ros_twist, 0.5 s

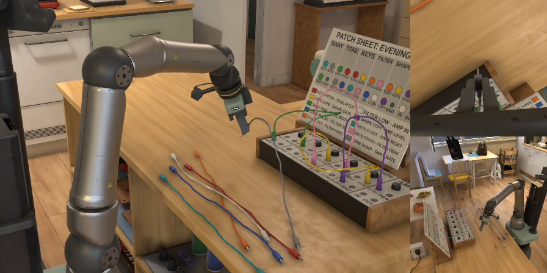R 537 182 122, 42 8 -90, 40 88 26, 11. Base. Camera -234 -982 677, 45 80 -39, 87 -49 0

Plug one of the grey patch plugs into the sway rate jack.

twist: {linear: {x: 0.120, y: -0.055, z: -0.010}, angular: {x: -0.62, y: -0.64, z: 0.63}}
gripper: {position: 0.000}
cmd_vel: {linear: {x: 0.000, y: 0.000}, angular: {z: 0.000}}
